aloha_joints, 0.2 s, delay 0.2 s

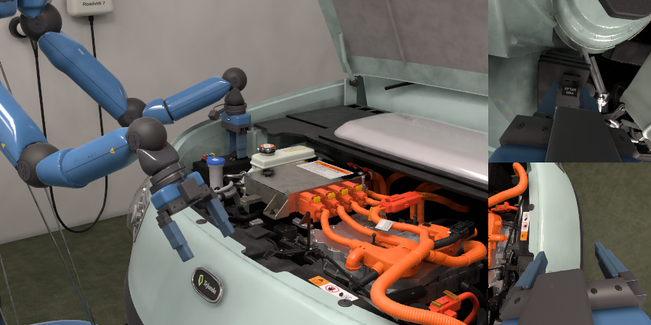R joints 21 41 74 0 -80 13, 730 -464 919, 53 -20 -82, -52 -84 -13, 94. L joints 18 34 79 0 -113 28, 596 379 840, 0 0 -100, 71 -70 0, 44. Torso joints 589. Camera 1047 -1570 1425, -20 93 -30, 98 21 -3
[0.307, 0.598, 1.371, 0.003, -1.970, 0.483, 0.46, 0.367, 0.712, 1.294, 0.002, -1.399, 0.231, 1.00, 0.589]

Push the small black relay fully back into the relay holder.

[0.307, 0.598, 1.369, 0.003, -1.969, 0.483, 0.04, 0.366, 0.712, 1.294, 0.002, -1.399, 0.231, 1.00, 0.589]
